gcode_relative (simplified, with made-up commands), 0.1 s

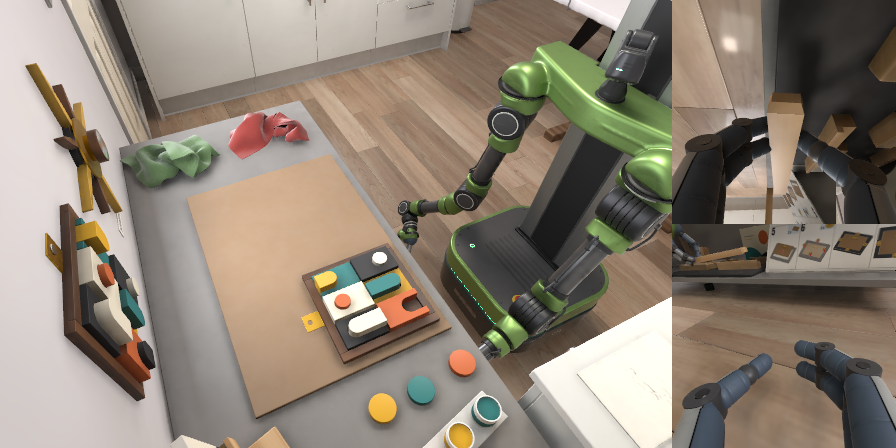R 378 -324 85, 86 40 -31, 42 -91 0, 22, tips 0 -20 145, 12 19 146, -12 19 146. L 687 172 153, 7 -52 -85, 100 2 8, 20, tips 0 19 144, 12 -19 146, -12 -18 146. Base. Camera 1030 560 1542, -26 -60 -76, -91 42 -1

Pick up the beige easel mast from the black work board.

T2 G91 G1 X0.3 Y-0.1 Z-0.4 A0.0 B0.0 C0.0 S5.3
